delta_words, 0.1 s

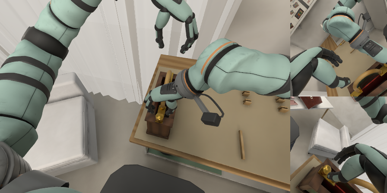R 30 334 183, 0 100 0, -96 0 29, 32, tips 13 17 105, 21 62 105, 6 62 106. L 58 189 279, 0 100 0, -96 0 29, 40, tips 12 -13 104, 20 -65 105, 5 -66 105. Base. Head 16 47. Camera 540, -3 82 57, 100 4 0

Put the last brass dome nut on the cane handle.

R up 1 tipaway 0 open 1t500500500i500500500m500500500 L right 0 close 1t500500500i500500500m500500499 B500500500
